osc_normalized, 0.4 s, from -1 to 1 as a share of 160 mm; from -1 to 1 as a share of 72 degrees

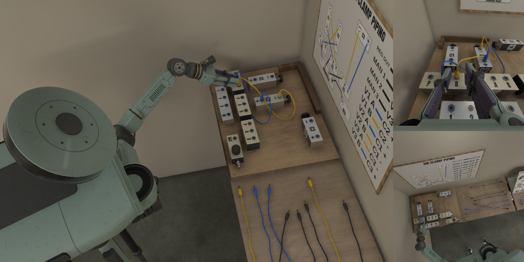R 775 388 117, 82 -30 -49, -33 -94 4, 30. Base. Camera 244 -646 1326, 19 58 -80, 88 -45 -12

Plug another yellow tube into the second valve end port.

[-0.014, -0.557, 0.266, 0.059, 0.105, -0.183, 0.50, 0.000, 0.000, 0.000]
